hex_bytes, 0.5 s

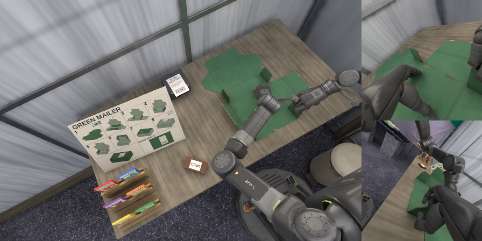R 435 960 423, -27 96 -10, -89 -29 -35, 14, tips 17 26 105, 18 65 106, 7 44 68, -10 40 65, -21 39 58. L 307 991 506, 18 98 4, 2 4 -100, 96, tips 15 12 123, 21 -103 125, 4 -106 125, -13 -107 122, -27 -102 103. Base. Camera 1008, -11 92 39, 99 11 0

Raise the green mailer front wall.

8047FC80181B8077EBD4D8007CC81D7EE85481C7F480883C8018018287FE8018277FB80A8328008008000007F38077FA800800800800800800800800800800800800800800800
